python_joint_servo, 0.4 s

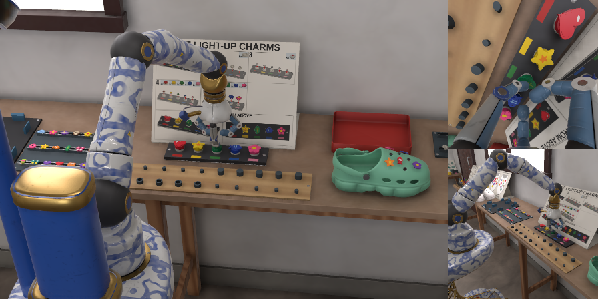R joints 1 42 -24 88 20 55 -30, 559 -149 37, 0 1 -100, 100 -1 0, 11, tips 0 3 144, 16 9 108, -17 10 108. Torso joints 450. Base. Camera -1129 -495 1236, 80 15 -58, 16 -99 -4
arm.servo_j([0.017, 0.739, -0.413, 1.532, 0.354, 0.951, -0.530])
arm.gripper.move(0.011)
arm.move_thumb(0.000, 0.003, 0.144)
arm.move_index(0.016, 0.009, 0.108)
arm.move_middle(-0.017, 0.010, 0.108)
torso.move(0.450)
base.move(0.000, 0.000, 0.000)

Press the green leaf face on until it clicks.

arm.servo_j([0.016, 0.727, -0.417, 1.513, 0.345, 0.983, -0.521])
arm.move_thumb(0.000, -0.001, 0.147)
arm.move_index(0.017, 0.009, 0.108)
